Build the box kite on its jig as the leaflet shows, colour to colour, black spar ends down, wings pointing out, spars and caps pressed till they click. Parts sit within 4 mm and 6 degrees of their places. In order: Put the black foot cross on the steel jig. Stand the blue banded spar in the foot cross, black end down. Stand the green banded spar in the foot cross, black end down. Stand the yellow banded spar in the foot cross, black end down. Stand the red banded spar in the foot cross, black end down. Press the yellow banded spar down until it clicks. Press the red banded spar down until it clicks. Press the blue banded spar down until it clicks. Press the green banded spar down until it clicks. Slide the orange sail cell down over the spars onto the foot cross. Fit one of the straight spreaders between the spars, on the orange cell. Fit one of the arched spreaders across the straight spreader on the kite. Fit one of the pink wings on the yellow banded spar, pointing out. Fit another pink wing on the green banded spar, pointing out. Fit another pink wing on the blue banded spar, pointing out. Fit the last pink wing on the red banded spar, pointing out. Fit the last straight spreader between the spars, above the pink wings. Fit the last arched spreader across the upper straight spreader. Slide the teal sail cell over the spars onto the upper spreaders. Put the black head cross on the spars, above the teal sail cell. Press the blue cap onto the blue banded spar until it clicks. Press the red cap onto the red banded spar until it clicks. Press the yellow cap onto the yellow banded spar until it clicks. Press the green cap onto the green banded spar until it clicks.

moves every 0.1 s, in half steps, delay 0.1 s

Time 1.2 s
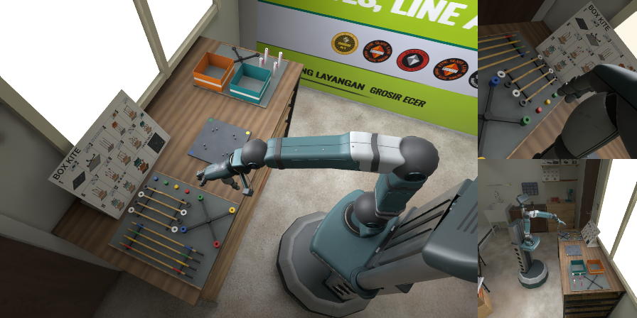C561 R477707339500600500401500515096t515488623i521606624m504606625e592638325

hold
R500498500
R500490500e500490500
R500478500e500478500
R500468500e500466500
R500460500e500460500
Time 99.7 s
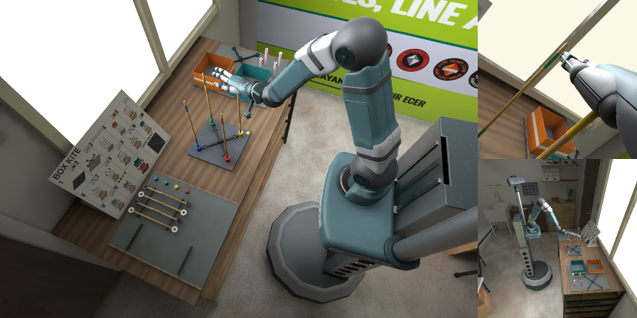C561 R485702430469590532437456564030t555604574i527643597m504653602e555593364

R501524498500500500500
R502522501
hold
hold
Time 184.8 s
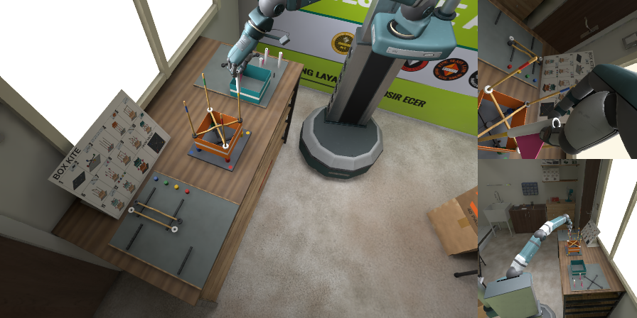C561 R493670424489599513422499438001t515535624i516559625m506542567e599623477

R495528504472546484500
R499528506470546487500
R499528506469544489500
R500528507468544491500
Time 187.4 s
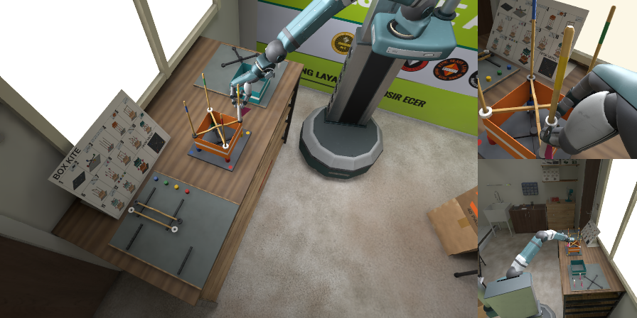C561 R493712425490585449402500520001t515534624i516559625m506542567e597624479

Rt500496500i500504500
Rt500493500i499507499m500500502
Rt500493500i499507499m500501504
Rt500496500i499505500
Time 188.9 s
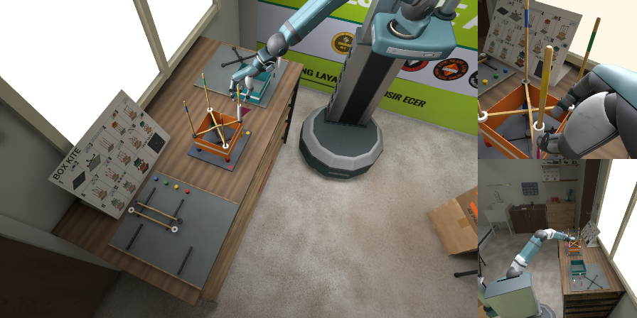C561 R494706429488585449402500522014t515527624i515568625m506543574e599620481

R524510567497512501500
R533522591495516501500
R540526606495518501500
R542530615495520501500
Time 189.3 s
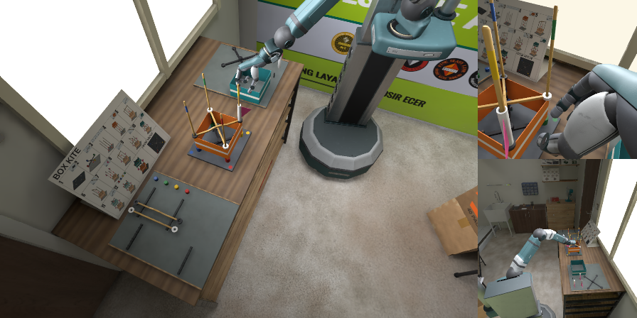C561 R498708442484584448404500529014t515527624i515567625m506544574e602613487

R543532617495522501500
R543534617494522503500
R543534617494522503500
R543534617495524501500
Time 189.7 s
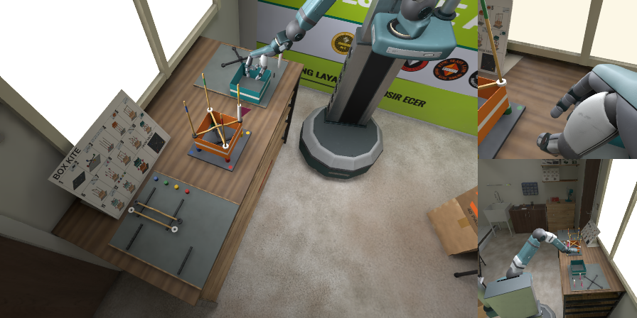C561 R508715469472580447411499545014t515527624i515567625m506544574e605608496

R543534617495524501500
R542534619495526504500
R544534620495526504500
R545534618495528504500
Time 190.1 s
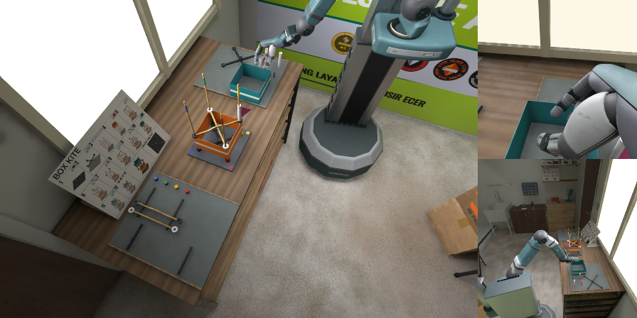C561 R517722493461577450421499561014t515527624i515567625m506544574e605607504

R543534617495528504500
R543534617495528504500
R543534617495530504500
R543532613495528504500
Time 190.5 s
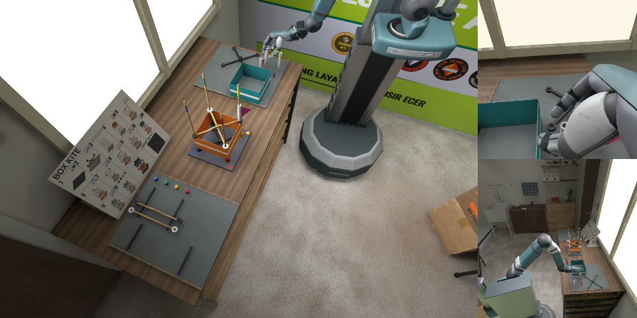C561 R525729517449574456434500575014t515527624i515567625m506544574e603609515

R540530606497526505500
R532524588498522503500
R525518565499516502500
R514512540499510502500
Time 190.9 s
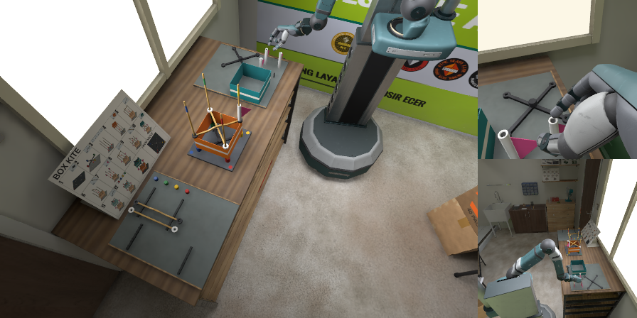C561 R532734535440571463447500585014t515527624i515567625m506544574e601613525

R508506518
hold
hold
hold
B504500495
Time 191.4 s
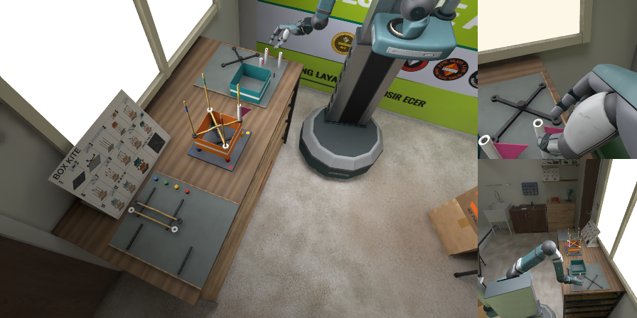C561 R534735540438571465451500587014t515527624i515567625m506544574e601614528

B516500481
R500500500 B532499462
B545498447
R498500499 B549497442
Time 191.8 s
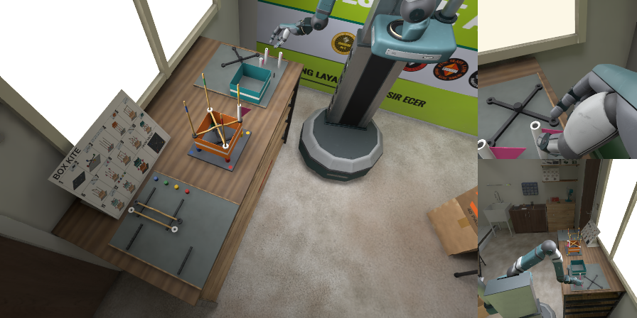C561 R534735541437571468456500590014t515527624i515567625m506544574e600614526

R499500502500500500500 B545498448
B534499462
B518500480
hold
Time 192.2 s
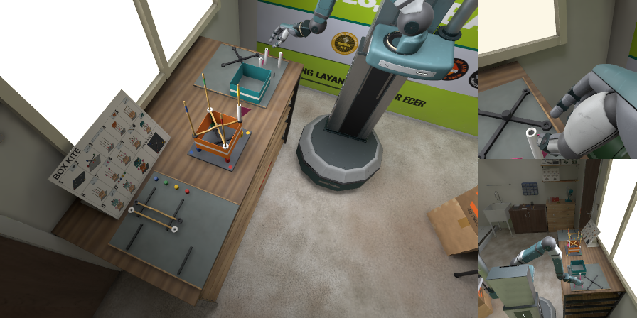C561 R533735542433571479470500595014t515527624i515567625m506544574e596614518

R501500503
hold
hold
hold
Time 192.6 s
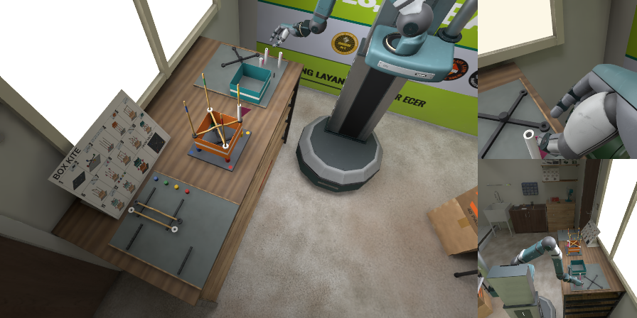C561 R533735543432571479471500596014t515527624i515567625m506544574e596614517

hold
hold
hold
R486512491500498500500
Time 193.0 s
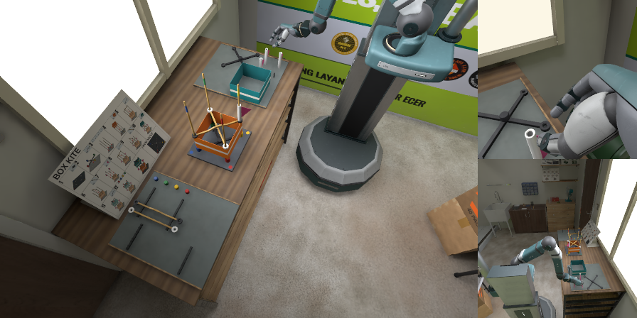C561 R533735543432571479471500596014t515527624i515567625m506544574e596614517

R473524485500494500500
R469530486500494500500
R474528489500496500500
R484524493
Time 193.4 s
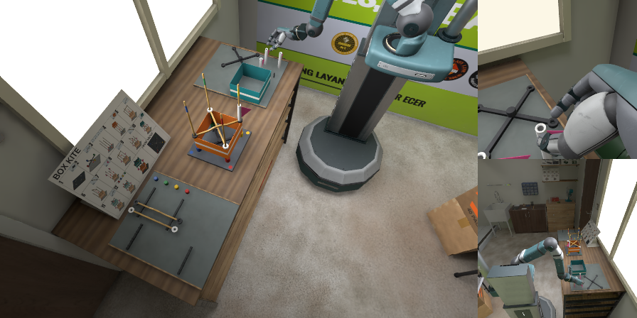C561 R529739540433571477468500595014t515527624i515567625m506544574e593618517

R491520495
R496512499
R498506499500500500500
hold
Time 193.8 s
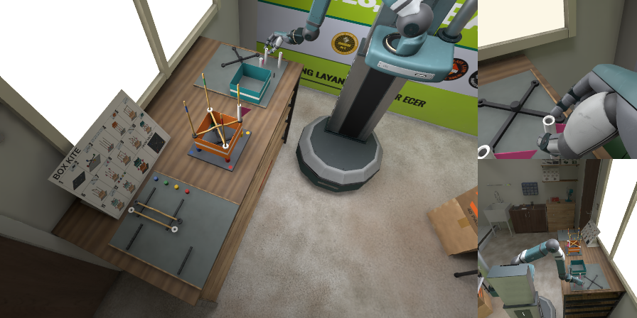C561 R526743539433571476467500594014t515527624i515567625m506544574e590622517

hold
Rt500504500i500495500
R501498503
Ri500494500
Rt500503501i500494500
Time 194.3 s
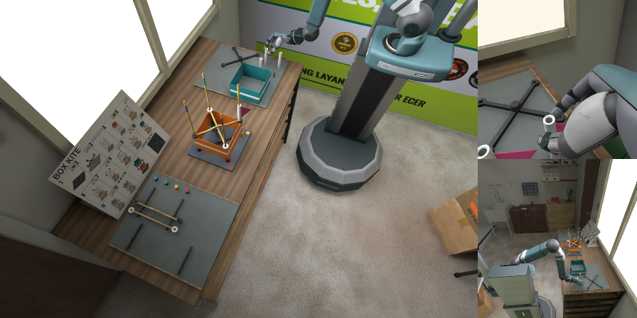C561 R526743540433571476467500594010t515529624i515564626m506544574e590622517

Rt500503500i500494500
Rt500504500i501494500
Rt500505500i501494500
Rt501504499i501496498
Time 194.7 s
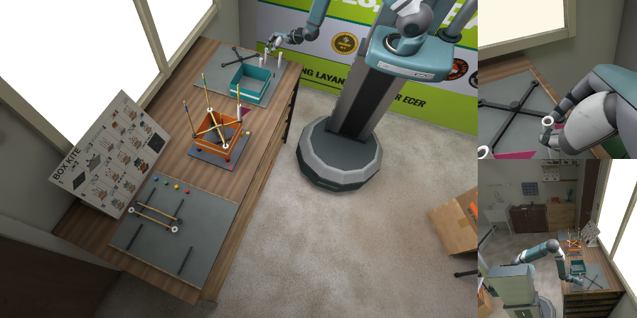C561 R526743540433571476467500594005t515532625i516559626m506544574e590622517

Rt501508498i501492497m500500497
hold
Rt501509498i501491498m500500497
Rm500500497
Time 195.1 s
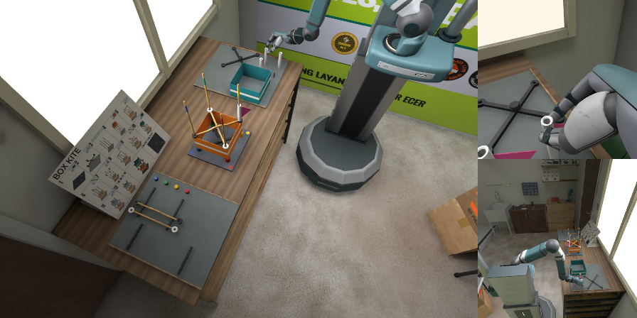C561 R526743540433571476467500594003t515533625i516557626m506544572e590622517

Rt500506498i501494498m500500497
Ri501495498m500500497
Rm499499498
Rt501505499
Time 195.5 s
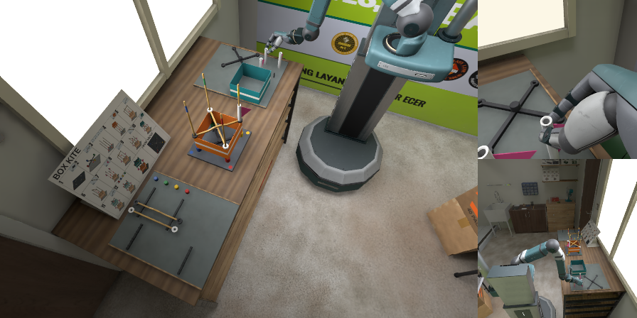C561 R526743540433571476467500594003t515533624i516557626m507544569e590622517

hold
Rm500499499
hold
Rm500499499
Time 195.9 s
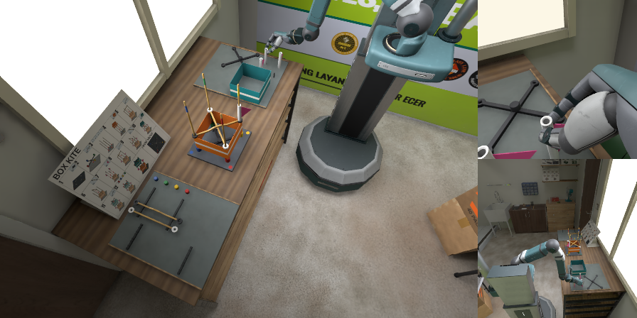C561 R526743540433571476467500594003t515533625i516557626m506543568e590622517

hold
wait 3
R500476500
R500452500
R499438497
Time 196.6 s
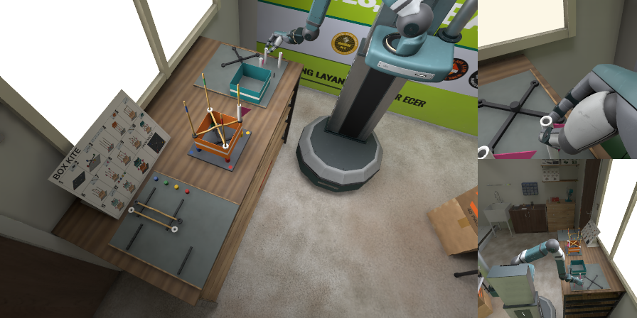C561 R526742540433571476467500594002t515533625i516557626m506542567e590621517

R496438494500498500500
R476440482500494500500
R458444467500490500500
R436440450500486500500
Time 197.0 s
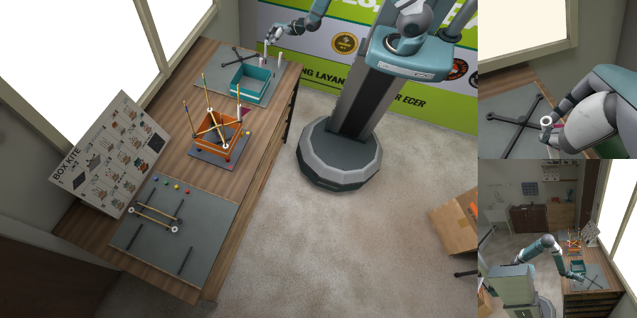C561 R524729538434571475465500594002t515533625i516557626m506542567e597611513

R424434435500482500500
R419430427500480500500
R420428423500480500500
R423430420500482500500
